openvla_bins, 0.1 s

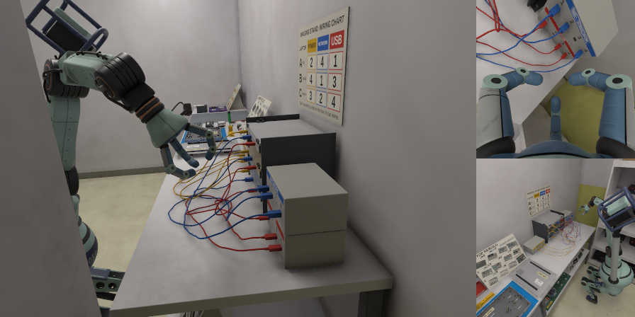R -85 19 648, 62 74 26, 39 0 -92, 44, tips 0 -30 133, 26 15 133, -26 15 133. Base. Camera 448, -6 -95 -31

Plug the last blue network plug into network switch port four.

124 125 128 128 128 128 80 128 128 128 128 128 128 128 128 128 128 128 128
